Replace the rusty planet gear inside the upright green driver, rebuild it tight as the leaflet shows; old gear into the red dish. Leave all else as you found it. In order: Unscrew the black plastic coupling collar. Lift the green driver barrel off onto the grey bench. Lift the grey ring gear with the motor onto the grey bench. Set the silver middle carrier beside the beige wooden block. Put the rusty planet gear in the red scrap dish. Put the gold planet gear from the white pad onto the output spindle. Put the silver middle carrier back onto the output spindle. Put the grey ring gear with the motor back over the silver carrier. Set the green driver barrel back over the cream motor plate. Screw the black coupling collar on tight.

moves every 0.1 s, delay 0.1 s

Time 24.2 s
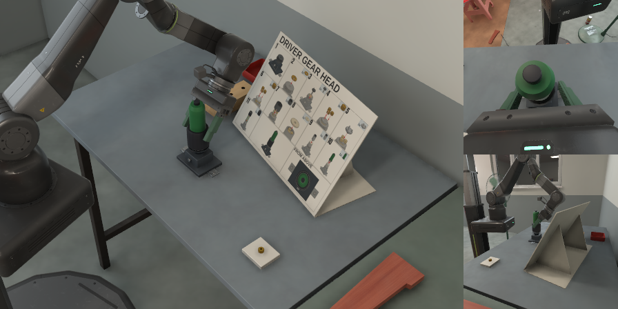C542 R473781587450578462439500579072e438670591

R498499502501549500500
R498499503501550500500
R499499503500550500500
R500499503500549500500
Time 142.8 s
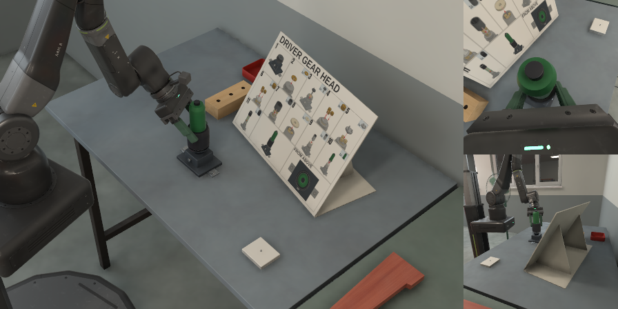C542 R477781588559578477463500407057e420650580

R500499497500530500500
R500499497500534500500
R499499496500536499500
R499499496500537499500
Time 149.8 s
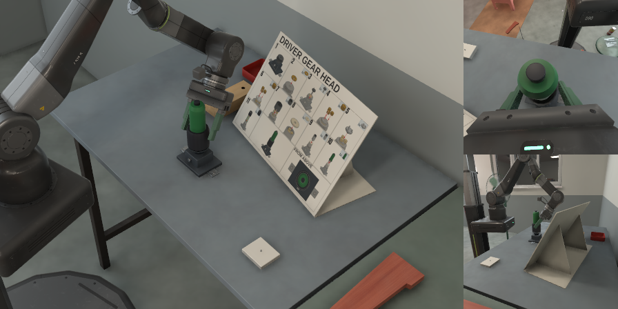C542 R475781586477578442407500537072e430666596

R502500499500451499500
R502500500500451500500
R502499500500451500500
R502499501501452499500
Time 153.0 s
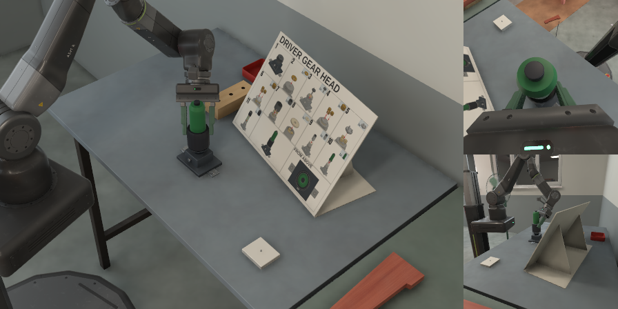C542 R475782587494578438400499508058e426663597

R497499498499538499500
R497499498499538500500
R497499498499538500500
R497499499499538500500
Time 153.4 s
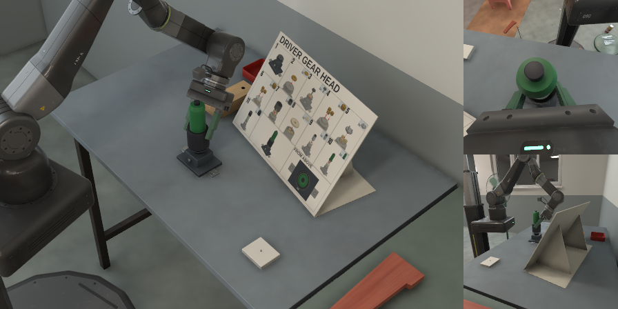C542 R474782587458578454425499566058e437669592

R497499499499538500500
R497499500499538500500
R497499500499538501500
R497499500499538501500
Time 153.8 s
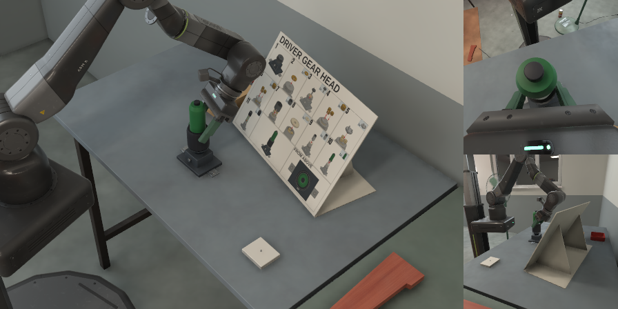C542 R474782588440578483472499596058e444670583

R498499501499538501500
R498499501500538501500
R498499501500538501500
R499499501500538501500
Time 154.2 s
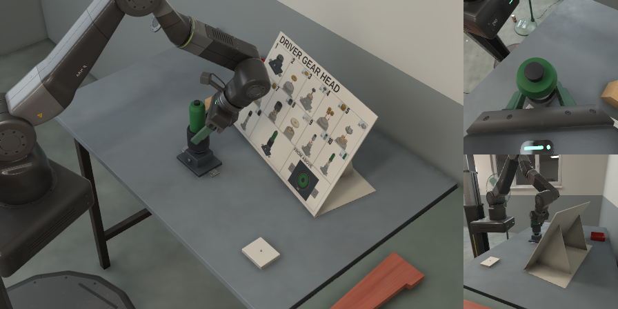C542 R474782588439578514521499598058e445668575

R499499501500538501500
R499499501500538501500
R500499501500537501500
R500499501500533501500
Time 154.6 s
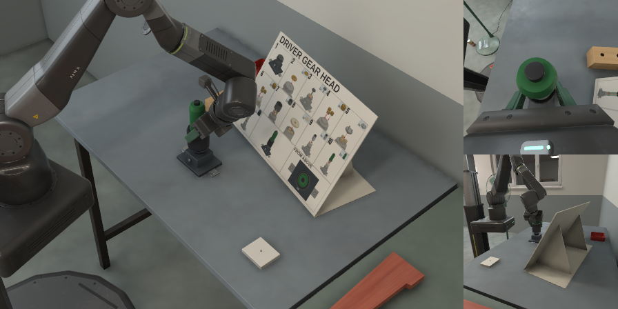C542 R474782589459578547575500566058e441661563

R500499501501527501500
R500499500501522501500
R500499500500519500500
R500499500500518500500
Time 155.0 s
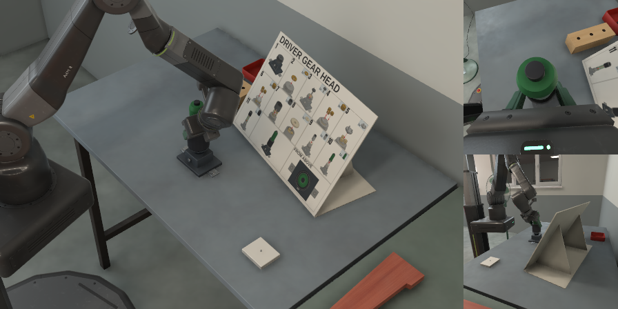C542 R475782590477578558593500536058e437657558

R500499500500518500500
R500499500500518500500
R500499500500518500500
R500499499500517500500
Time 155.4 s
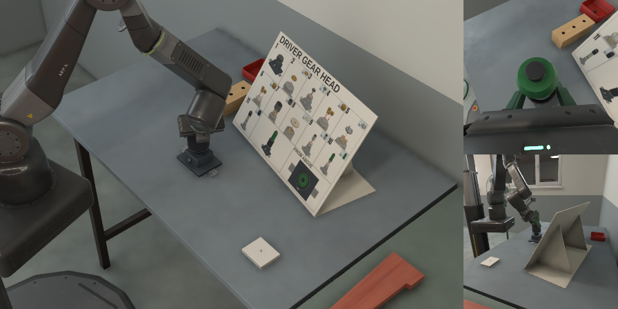C542 R475782590492578562599500512058e434653557

R500499499500515500500
R500499500501510500500
hold
R500499499500505500500
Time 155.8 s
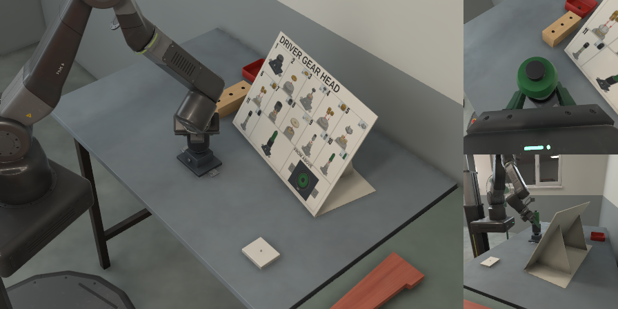C542 R475782590499578563600500501057e432652556

hold
hold
R500499499500504500523
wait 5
R499499500
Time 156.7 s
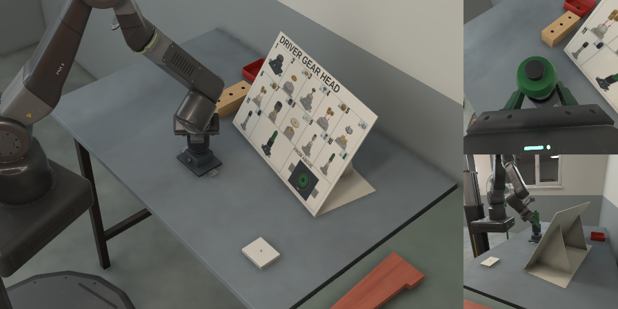C542 R475782589500578563600500500080e432652556

hold
R498498500
R499493500
R499485500
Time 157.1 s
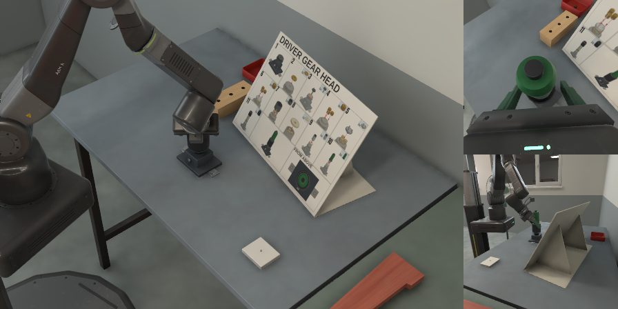C542 R475781590501578563600500498080e431651555

R499473500
R498463500
R499455500
R498452501
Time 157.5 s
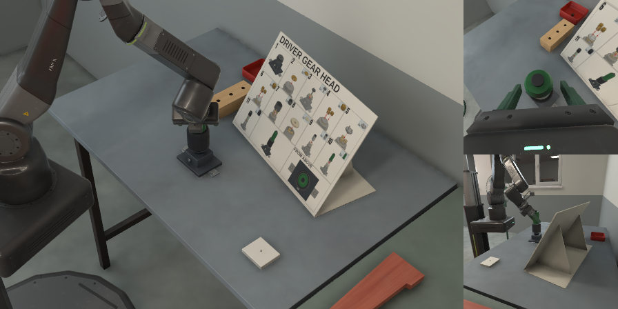C542 R475769589501578563600500498080e419644554

R497454500
R493458497498500500500
R484464492494500500500
R476470489490500500500
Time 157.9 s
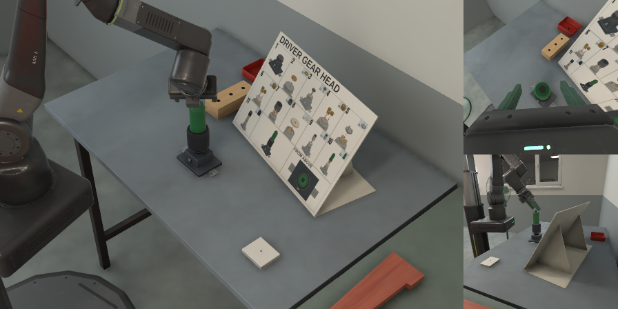C542 R474752589502578562600500498080e407638553

R473474488488500500500
R476477489489500500500
R482484492493500500500
R490491495496500500500
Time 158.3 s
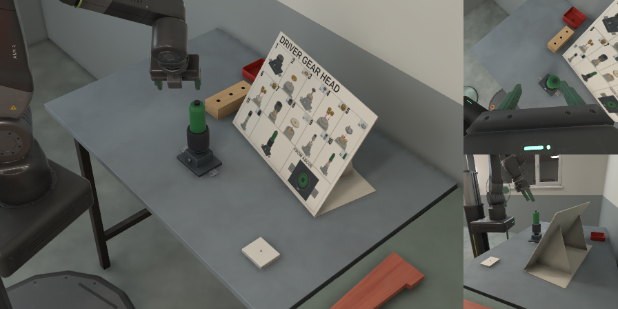C542 R463739584502588548600500497080e385632550

R496497498
hold
R499500500
hold
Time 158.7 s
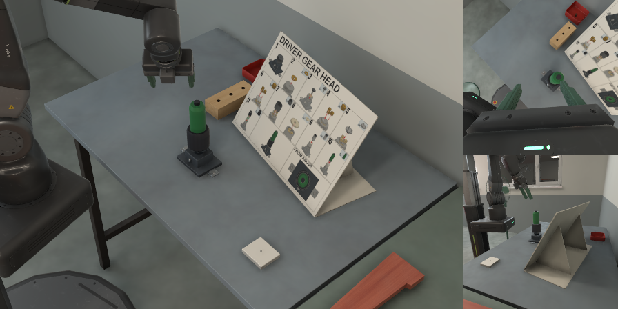C542 R461738583501589546600500497080e383632550

hold
hold
R499500501
R499500502
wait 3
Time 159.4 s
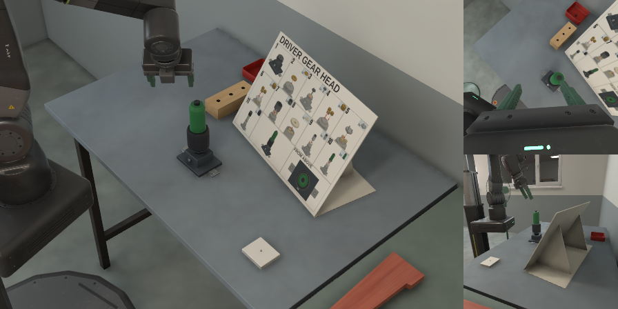C542 R461738583501589546600500497080e383632550

hold
hold
hold
hold
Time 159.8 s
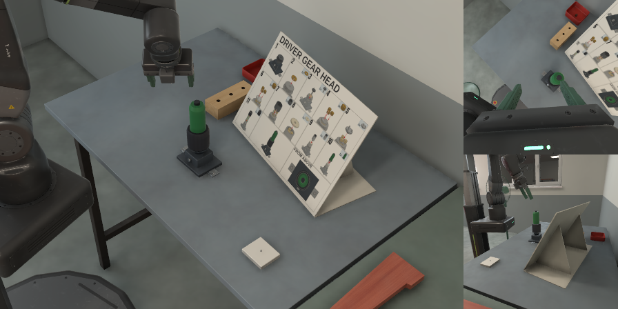C542 R461738583501589546600500497080e383632550

hold
hold
hold
hold
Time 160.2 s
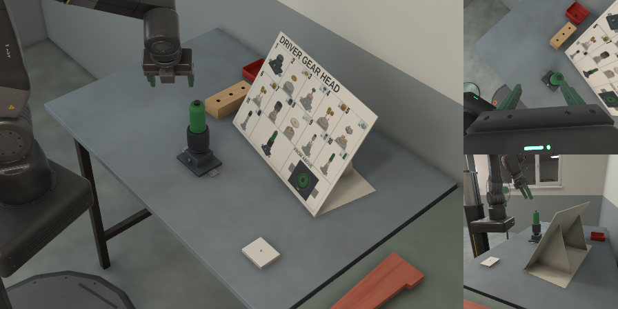C542 R461738583501589546600500497080e383632550

done
